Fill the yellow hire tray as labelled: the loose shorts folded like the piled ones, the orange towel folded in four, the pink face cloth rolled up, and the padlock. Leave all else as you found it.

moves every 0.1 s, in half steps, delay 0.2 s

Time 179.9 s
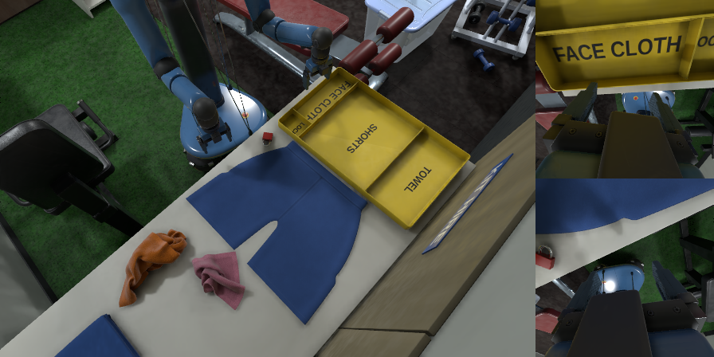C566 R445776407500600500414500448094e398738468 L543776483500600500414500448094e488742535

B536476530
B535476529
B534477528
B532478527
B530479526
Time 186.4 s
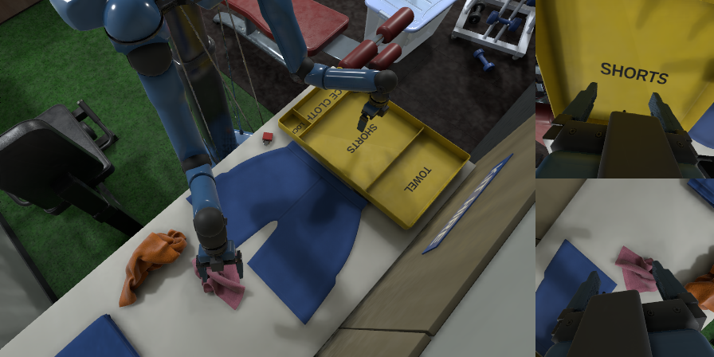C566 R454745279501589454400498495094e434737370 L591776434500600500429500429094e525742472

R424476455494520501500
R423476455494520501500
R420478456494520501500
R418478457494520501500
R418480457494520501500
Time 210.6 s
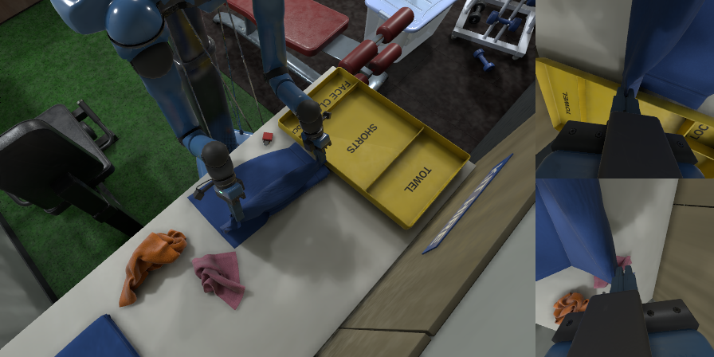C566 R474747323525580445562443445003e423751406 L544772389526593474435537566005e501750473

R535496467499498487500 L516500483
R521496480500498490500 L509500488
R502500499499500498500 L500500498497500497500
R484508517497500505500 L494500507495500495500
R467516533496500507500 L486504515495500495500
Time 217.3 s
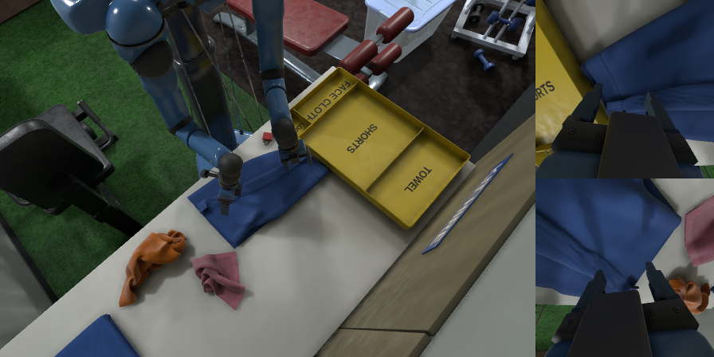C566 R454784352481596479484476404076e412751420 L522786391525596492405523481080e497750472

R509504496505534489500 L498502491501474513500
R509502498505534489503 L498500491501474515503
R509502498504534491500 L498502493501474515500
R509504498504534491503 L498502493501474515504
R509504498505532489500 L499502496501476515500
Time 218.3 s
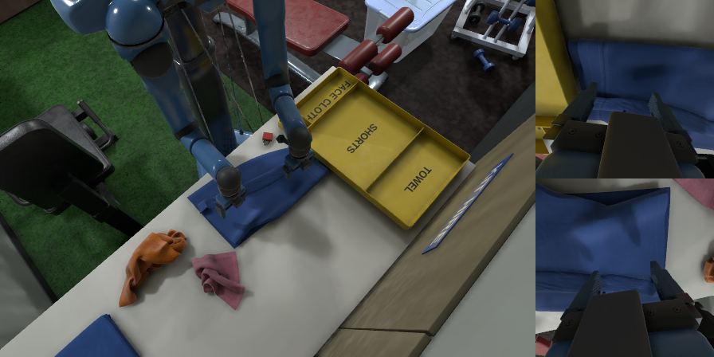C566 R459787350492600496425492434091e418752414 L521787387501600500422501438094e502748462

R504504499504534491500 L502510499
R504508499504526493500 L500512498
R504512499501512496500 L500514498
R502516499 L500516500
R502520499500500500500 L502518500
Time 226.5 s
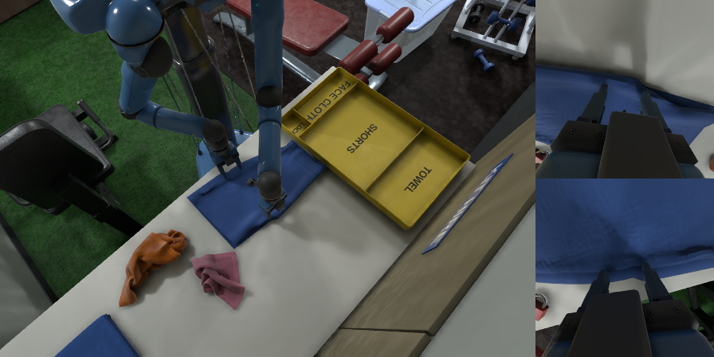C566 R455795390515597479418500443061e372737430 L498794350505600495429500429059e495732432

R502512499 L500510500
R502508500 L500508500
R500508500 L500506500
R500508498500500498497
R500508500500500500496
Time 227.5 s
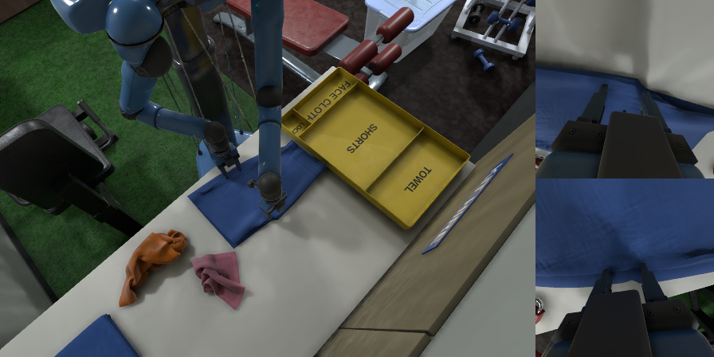C566 R455797390515597478418499443043e372737430 L498797350505600494429500429054e495732432

hold
hold
hold
hold
hold
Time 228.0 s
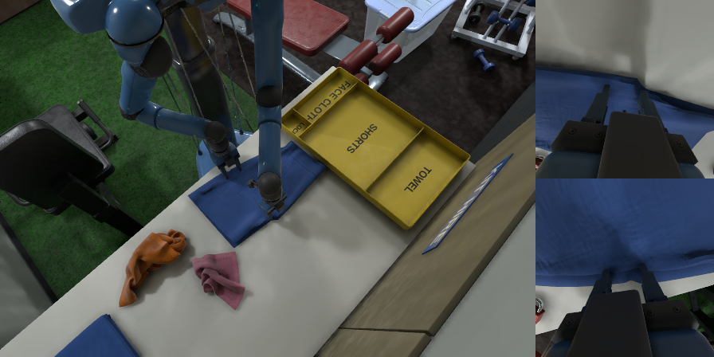C566 R456797390515596478418499442052e372737430 L498797350505600494429500429051e495732432

R499508498502502500492 L500504500502500500492
hold
hold
hold
hold
R500508500
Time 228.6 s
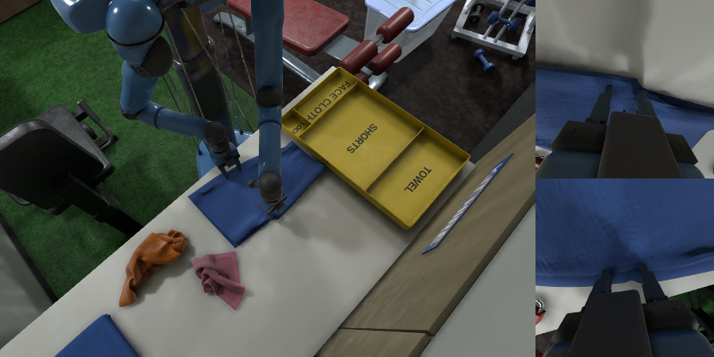C566 R456797390514597478418499443045e372737430 L498797350505600495429500429044e495732432

R500508500500500498492 L500504500500500500493
hold
hold
hold
R500510500502500500492 L500504500500500500491
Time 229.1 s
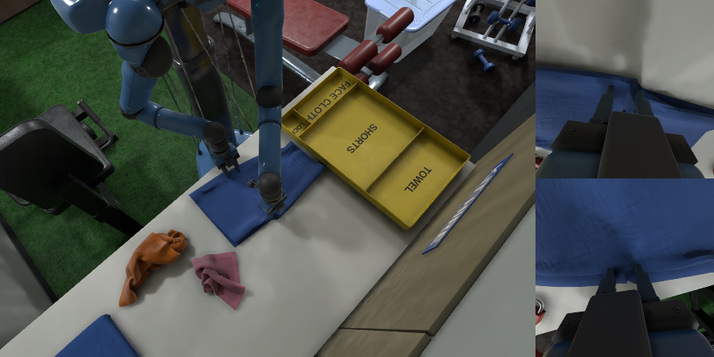C566 R456797390515596478418500443037e372737430 L498797349505600495429500429037e495732432

hold
hold
hold
R500508502500500500492 L500504500500500500493
hold
hold
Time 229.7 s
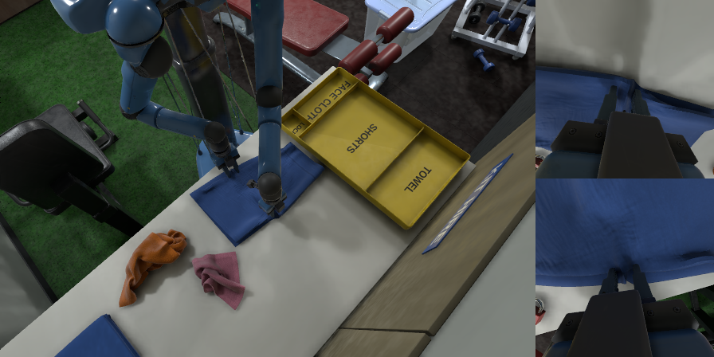C566 R456797390515597478418500443023e372737430 L497797349505600495429500429023e495732432

R500510500502500500492 L500504502500500500492
hold
hold
R498510500502500499494 L502504500502500500492
L502504500502500500492
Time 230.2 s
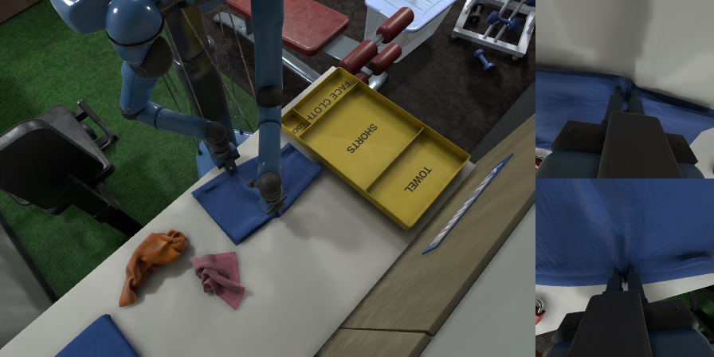C566 R456797390514596478418499443015e372737430 L497796349505600494429500429015e495732432

hold
R498510500500500502495 L500506500500500500495
R498510500500500502495 L500506500500500500495
R500510500502500500495
R498510501502500500495
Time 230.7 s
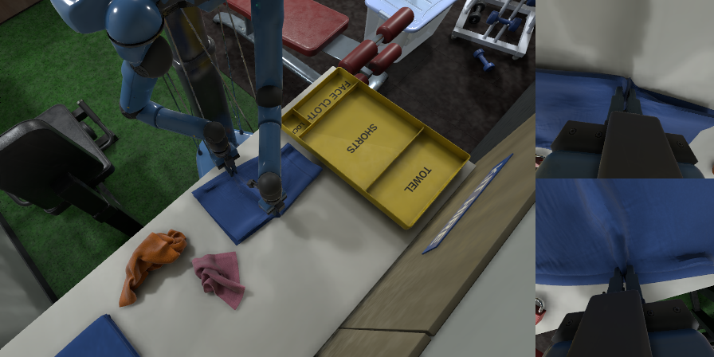C566 R456797390515596478418500443010e372737430 L497796350505600495429500429009e495732432

R498510501
hold
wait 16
R498506500 L502504500
R498496500e504488501 L502494500e500488500
R498480500e502470500 L500478500e500470500
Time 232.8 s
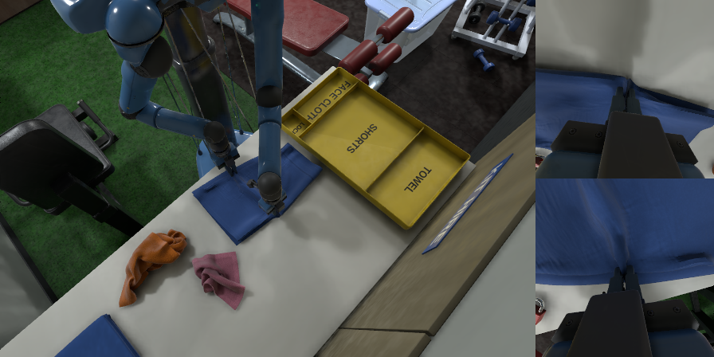C566 R456796390516596478418500443009e372737430 L497796349505600495429500429008e495732432

R498462500e502460500 L500460500e500458500
R500448502e500458500 L500446502e500458500
R500450502e500458498 L500448502e500458500
R500458502e500458500 L500456500e500458500
R500460500e500460500 L500460500e500458500
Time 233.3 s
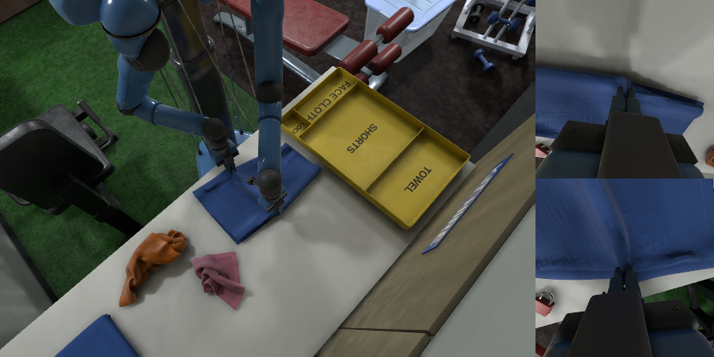C566 R456786390515597479418500443008e372727430 L497785350505600495429500429008e495722432

R500460500e500460500 L500462500e500458500
R500464500e500460500 L500466500e500458498
R500478500e500464500 L500478500e500462498
hold
R500498500
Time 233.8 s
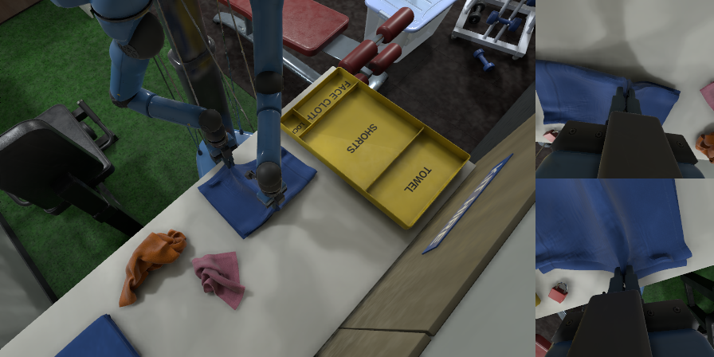C566 R456777390515597479418500443008e372716430 L497776349505600495429500429008e495711432

hold
hold
hold
hold
hold
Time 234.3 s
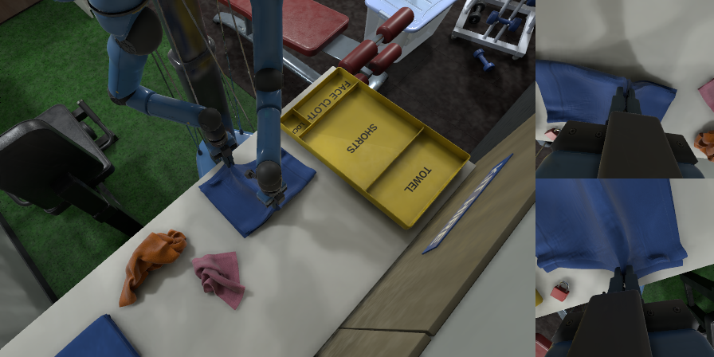C566 R456777390515597479418500443008e372716430 L497776349505600495429500429008e495711432

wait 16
R512480486500498498500 L518480486494498501500
R525458471500494498500 L533462473487496501500
R533452465499492498500 L540454469485496503500
R531454464499490498500 L541454473487494503500
R529454464497488495500 L541454475487492501500
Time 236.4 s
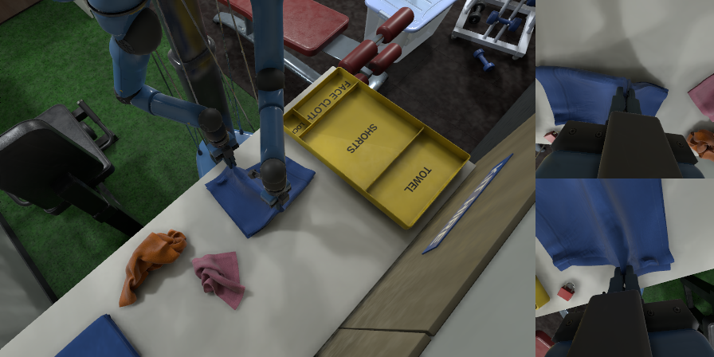C566 R461768384518596479421502439008e379719433 L504768344504599487431493428008e497710432

R527454465497488495500 L541454477485490501500
R525454465497488495500 L538452478485490501500
R525452465497486495500 L540452481487490501500
R526452467495484497500 L540452481487488501500
R526452467495484497500 L541454483487486501500
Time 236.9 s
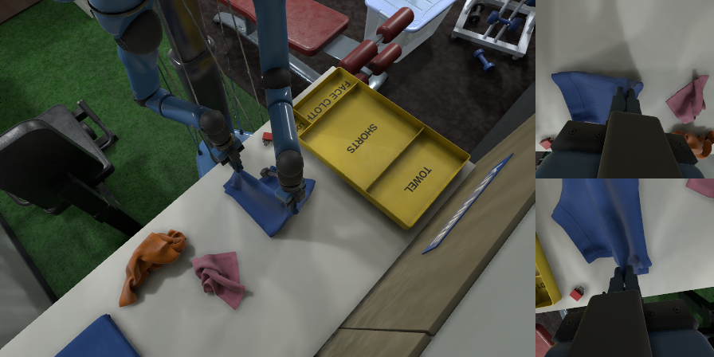C566 R469756374525595480430504429008e392724433 L515756338504597475438483423007e502710432

R527450465495484495500 L544450488487486501500
R527448465493482494500 L547448493487484501500
R531444466489480493500 L550444496487482501500
R533442465487478493500 L555442501487480503500
R535442465487476493500 L558442506485478504500
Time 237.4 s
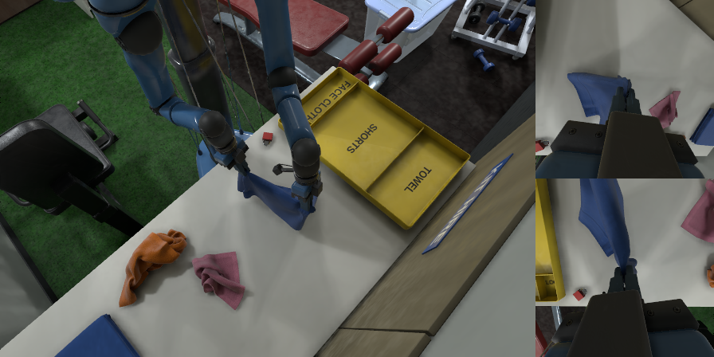C566 R477742364534591478443501418008e405729425 L528741336507593465451472417007e507709432

R539440466487474493500 L561442511485476504500
R540442469485474492500 L561444519486476505500
R540446471483474494500 L560446525486474505500
R539450474483474494500 L555452530488474505500
R537456482484474496500 L551458535488474507500
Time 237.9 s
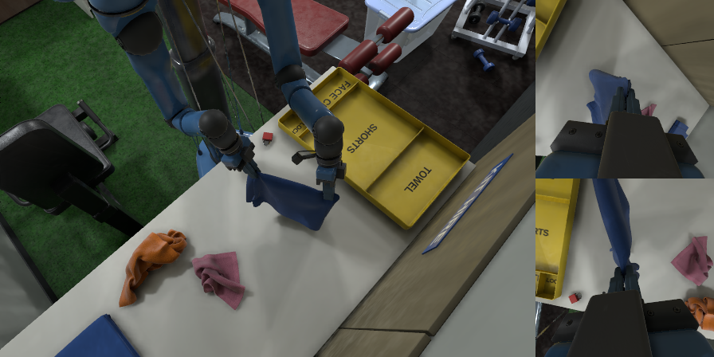C566 R487728356544586476463493407008e419730412 L543727340511589455470460413007e513710434

R534466488486474499500 L545468542488474507500
R532476493488474499500 L540478549490476506500
R532484504490476500500 L536484556490476506500
R533488510490476500500 L534490562490476506500
R537492517489476502500 L536492572493474504500
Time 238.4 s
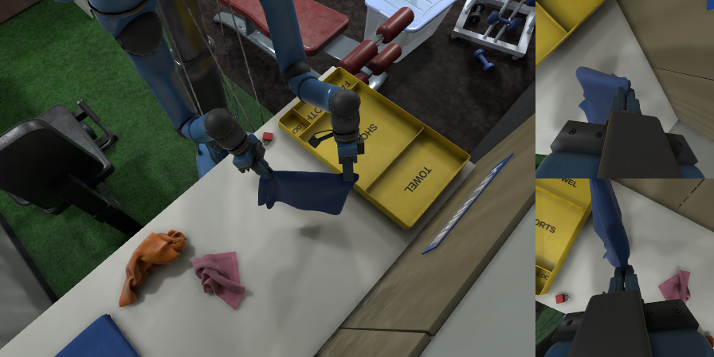C566 R497719353552583478488481403008e428730404 L556719353517584449496449414007e517714442

R542492522491476504500 L538492579495474503500
R545492527491476502500 L539494586496474501500
R548494530489474502500 L538496589496472499500
R553496535489474502500 L538496591498472500500
R554494542491476502500 L539496594498472500500
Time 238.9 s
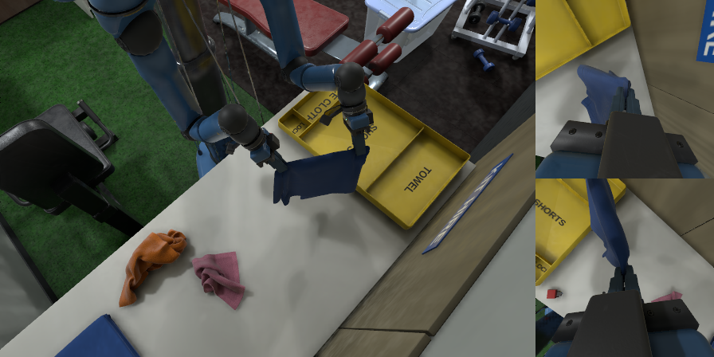C566 R508718359554582482510473404007e434728402 L565717373526582449516444418007e517721455

R555496546493478502500 L539496594499474498500
R556496549494478501500 L537496593500476498500
R556498550494480501500 L536498591500476498500
R551498553494482501500 L535500587501478496500
R548498559496482499500 L532500588503482497500
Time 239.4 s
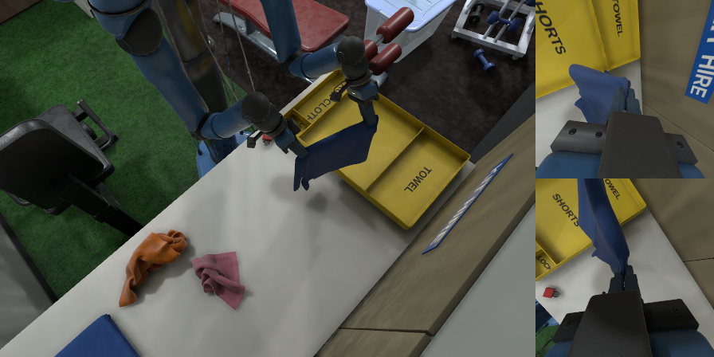C566 R524717371556582488530466411007e442727402 L575716399539581456534443425007e515725467

R546500565500482500500 L532498590505482497500
R546500575500484500500 L530498596507482496500
R542500582502484500500 L528500604509484496500
R539500587502484499500 L526500607509484496500
R536502591504486499500 L522500606509482496500
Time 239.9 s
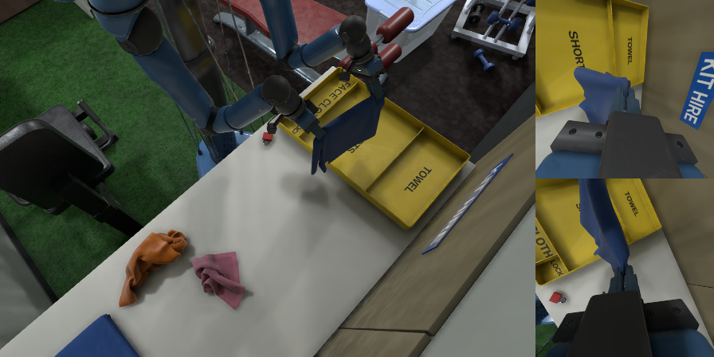C566 R538716392557582497546465418007e449725406 L585717427548581468545445429007e513728476

R529502591504486501500 L518502605511484497500
R526500589504486501500 L517500601511486497500
R522502581504488499500 L512502594511486497500
R515504574504490499500 L508502584511488497500
R509506564504492499500 L503504575511490498500
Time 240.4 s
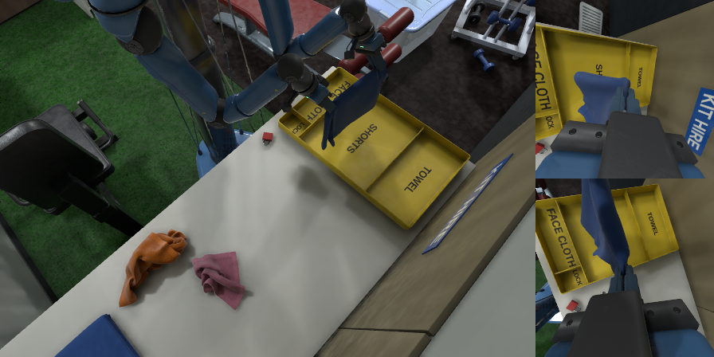C566 R546717415557582506556467424007e454723412 L589717455554582482553451431007e509729483

R506506559502492499500 L501506566511490498500
R501510554502492499500 L498510559513490499500
R499512547504494499500 L496510552510492500500
R497510528502496500500 L496506532506496499500
hold
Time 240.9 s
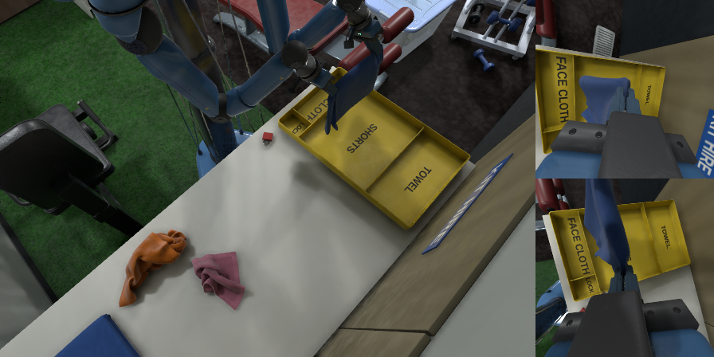C566 R547719429557581512560469427007e454723416 L589719470555584492557456431006e505730487

hold
hold
hold
hold
hold
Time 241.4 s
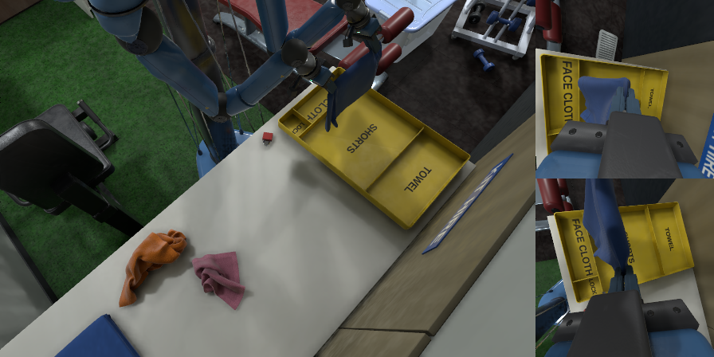C566 R547720430556582512561469427007e453723417 L589720471555583494557457430006e504730487

hold
hold
hold
hold
hold
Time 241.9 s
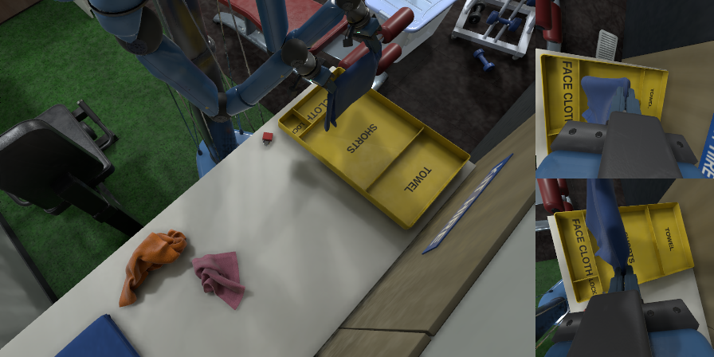C566 R547720430556582512561469427007e453723417 L589720472555583494557457430006e504730487

hold
hold
hold
hold
hold
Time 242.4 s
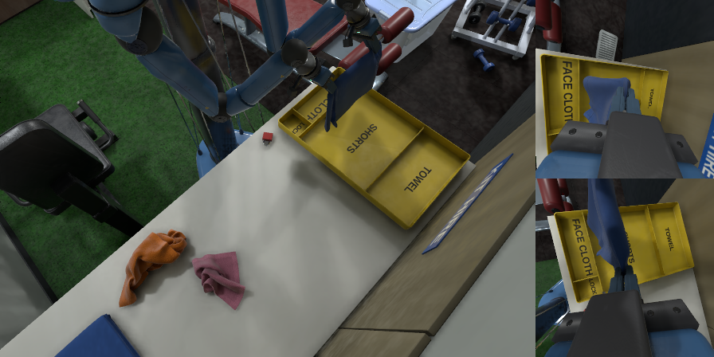C566 R547720430556582512561469427007e453723417 L589720472555583494557457430006e504730487

hold
hold
hold
hold
hold
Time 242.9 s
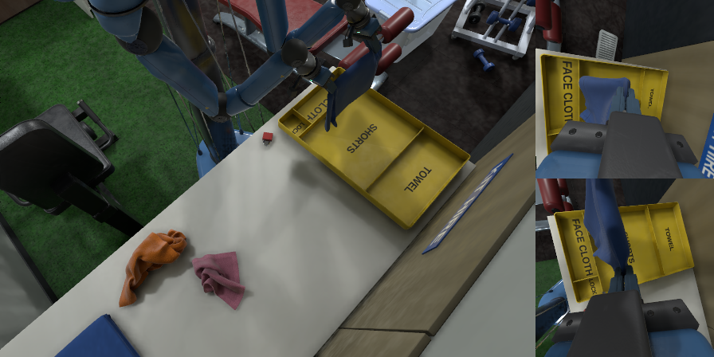C566 R547720430556582512561469427007e453723417 L589720472555583494557457430006e504730487

hold
hold
hold
hold
hold
